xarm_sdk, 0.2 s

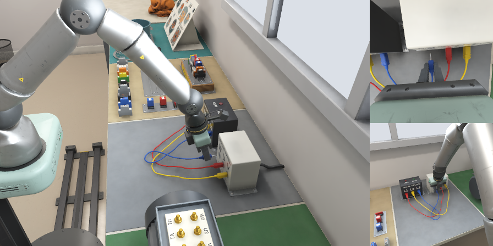R 623 -60 59, 26 0 -97, -1 -100 0, 12. Base. Camera 405 -787 753, 16 79 -60, 98 -19 0
arm.set_servo_cartesian([622.9, -60.4, 58.7, 179.9, -15.0, -0.5])
arm.set_gripper_position(91)
base.move(0.0, 0.0, 0.0)

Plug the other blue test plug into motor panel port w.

arm.set_servo_cartesian([626.5, -61.5, 59.8, 180.2, -14.7, -0.6])
arm.set_gripper_position(0)
base.move(0.0, -0.2, 0.0)
